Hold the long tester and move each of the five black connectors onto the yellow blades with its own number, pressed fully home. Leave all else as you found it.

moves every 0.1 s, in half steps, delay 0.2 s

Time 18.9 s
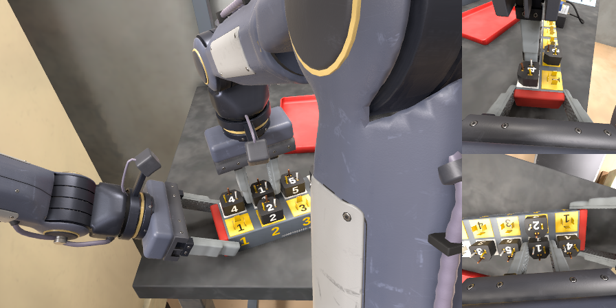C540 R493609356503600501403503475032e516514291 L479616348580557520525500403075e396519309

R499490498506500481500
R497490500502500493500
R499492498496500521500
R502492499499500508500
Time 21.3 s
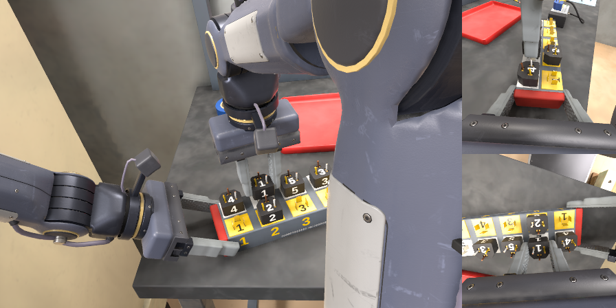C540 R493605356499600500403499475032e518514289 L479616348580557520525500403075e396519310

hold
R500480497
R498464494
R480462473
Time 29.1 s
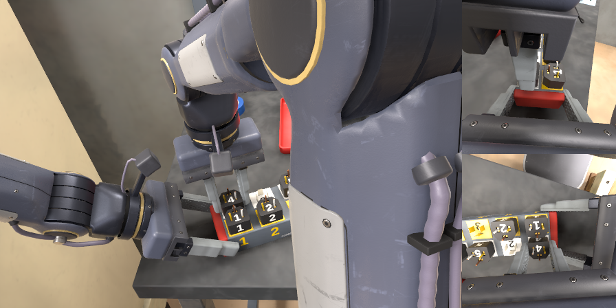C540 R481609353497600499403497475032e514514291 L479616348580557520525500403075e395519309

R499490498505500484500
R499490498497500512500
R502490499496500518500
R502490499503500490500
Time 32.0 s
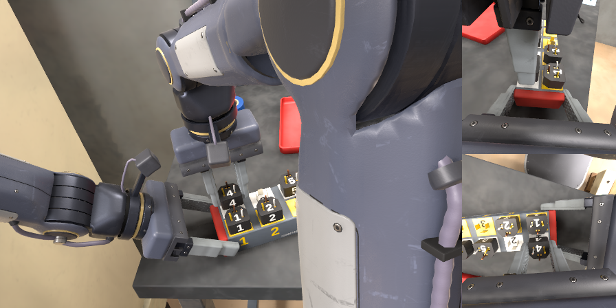C540 R481606353500600500403500475032e514514290 L479616348580557520525500403075e396519309

R510462497
R529466498
R554478499
R576486498
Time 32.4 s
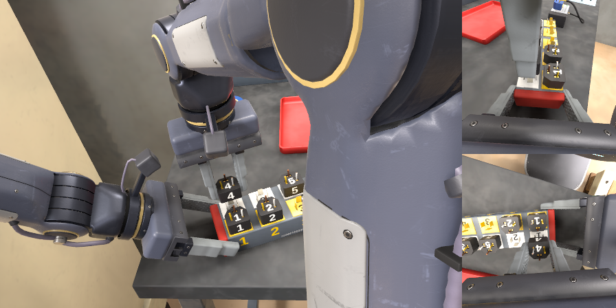C540 R482601353500600500403500475032e515514288 L479616348580557520525500403075e396519309

R588494497
R590498497
R592500499
R589504498
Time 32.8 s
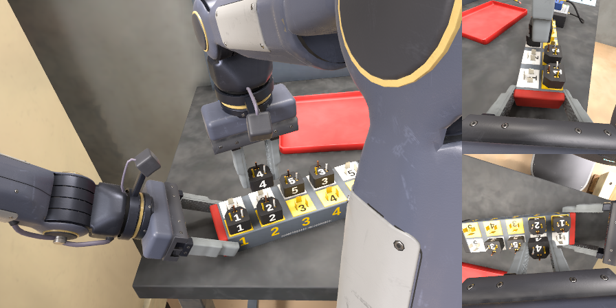C540 R498598353500600500403500475032e524513283 L479616348580557520525500403075e395519309

R579508498
R560512497
R535520496
R516530498
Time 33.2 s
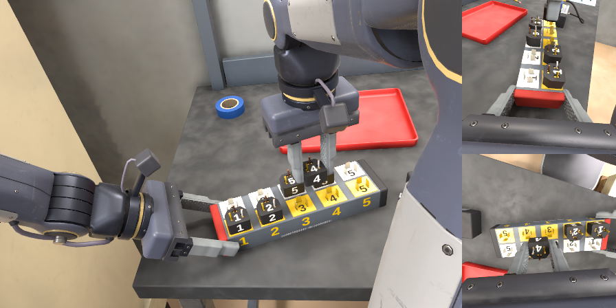C540 R515599353500600500403500475032e529513281 L479616348580557520525500403075e395519309

R503528500
R499516498
hold
hold
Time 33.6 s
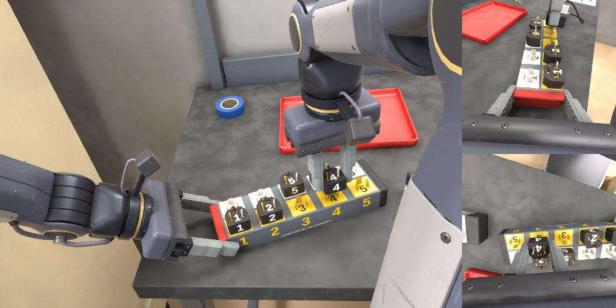C540 R518605353500600500403500475032e529514282 L479616348580557520525500403075e395519309

hold
R500502500
R500504500
R500508500
R499512498
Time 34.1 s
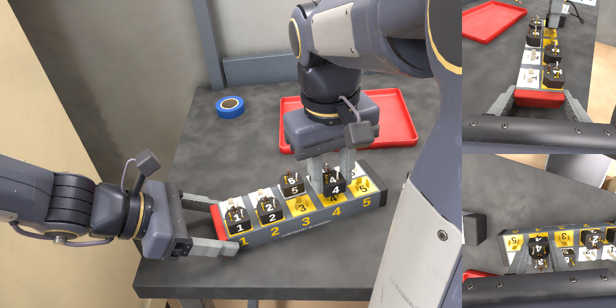C540 R518605353500600500403500475032e529514282 L479616348580557520525500403075e395519309

R499514498
R499514498
R500512497
hold
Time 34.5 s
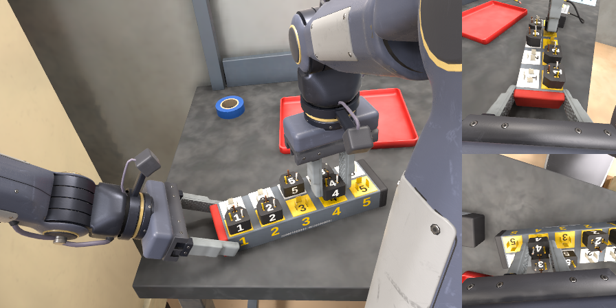C540 R518607353500600500403500475032e528514283 L479616348580557520525500403075e396519309

hold
R500508497500500500510
R500508497500500500505
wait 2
R500506500
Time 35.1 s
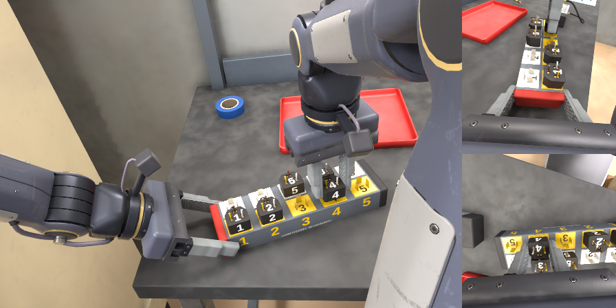C540 R518608353500600501403500475032e528514284 L479616348580557520525500403075e396519309

hold
R499494498
R500478497
R500462500
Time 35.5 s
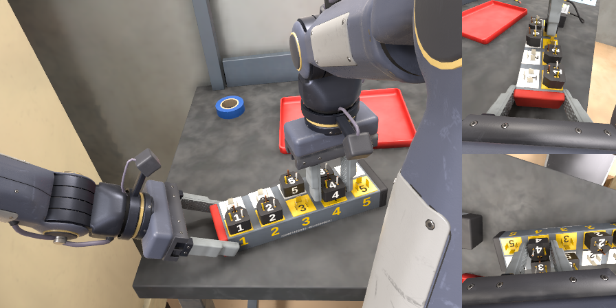C540 R518609353500600500403500475037e528514284 L479616348580557520525500403075e395519309

R500464503
R498480501
R498492501
hold
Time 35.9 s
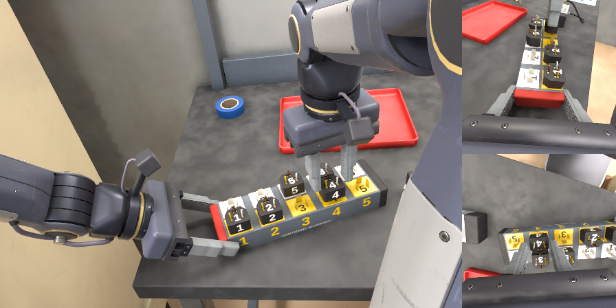C540 R518603354500600500403500475037e529514282 L479616348580557520525500403075e395519309

hold
R500498497500500500486
hold
hold
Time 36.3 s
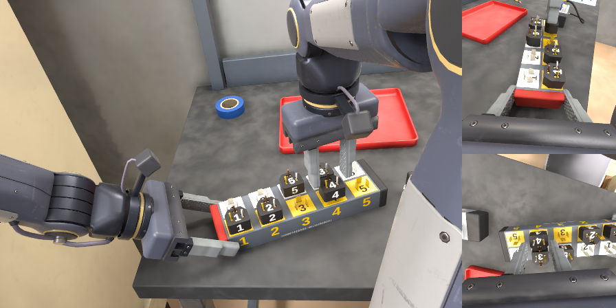C540 R518602354500600500403500475037e529514282 L479616348580557520525500403075e395519309

hold
R499502498
R499516498
R500530497
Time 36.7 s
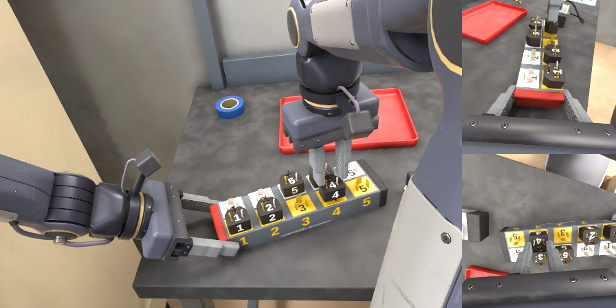C540 R518602354500600500403500475023e529514282 L479616348580557520525500403075e395519309

R502530499
R500528497
R502532499497500500500
R502534499e486502518
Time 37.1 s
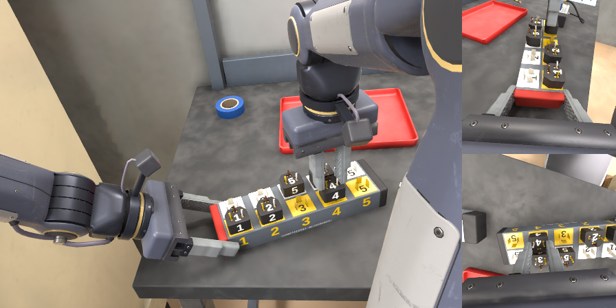C540 R518605354500600501403500475023e529514283 L479616348580557520525500403075e396519310

R500530497
hold
hold
R500500497
